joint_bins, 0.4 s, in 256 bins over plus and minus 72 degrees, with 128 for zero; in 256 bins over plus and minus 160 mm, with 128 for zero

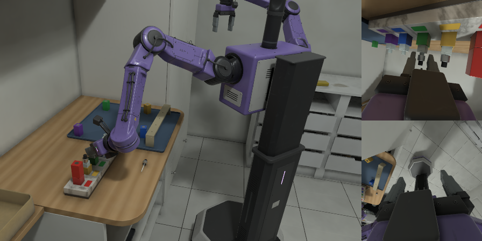R joints 132 29 80 85 78 131 -170, 464 -102 419, 0 0 -100, 0 -100 0, 94. L joints 151 58 -93 98 130 -96 62, 135 725 96, 78 26 -57, -32 95 0, 32. Torso joints 736. Base. Camera -779 986 704, 73 -51 -46, -54 -84 6

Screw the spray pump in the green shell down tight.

128 128 128 128 128 128 128 255 111 111 137 135 114 153 142 86 128 128 128 128
